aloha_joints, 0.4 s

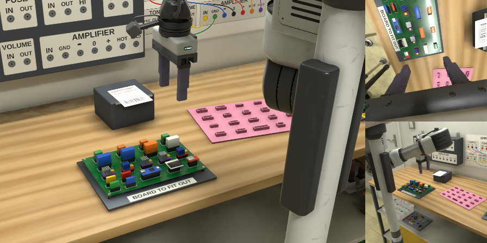R joints 78 109 -88 128 -74 79 -27, 607 -73 172, 1 2 -100, 97 -24 1, 69. Torso joints 611. Base. Camera -144 604 628, 64 -61 -47, -68 -73 2
[1.356, 1.898, -1.535, 2.238, -1.289, 1.376, -0.466, 0.62, 0.611, 0.000, 0.000, 0.000]

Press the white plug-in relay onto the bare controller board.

[1.356, 1.903, -1.521, 2.230, -1.271, 1.390, -0.473, 0.73, 0.611, 0.000, 0.000, 0.000]
